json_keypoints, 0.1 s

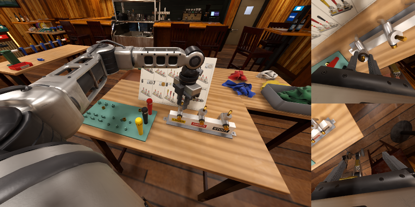R 377 -281 311, 0 0 -100, 0 -100 0, 110. L 471 147 130, 0 0 -100, -44 -90 0, 29. Base. Head 34 42. Camera 109 47 456, 61 42 -67, 57 -82 0
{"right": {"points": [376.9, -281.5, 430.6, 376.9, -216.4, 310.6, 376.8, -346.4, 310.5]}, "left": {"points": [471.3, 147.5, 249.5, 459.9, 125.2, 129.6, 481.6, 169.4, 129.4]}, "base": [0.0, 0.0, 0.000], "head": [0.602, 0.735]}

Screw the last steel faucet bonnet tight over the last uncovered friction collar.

{"left": {"points": [471.2, 147.5, 242.3, 466.3, 138.0, 122.3, 475.5, 156.6, 122.2]}, "base": [-0.1, -0.1, 0.000], "head": [0.600, 0.733]}
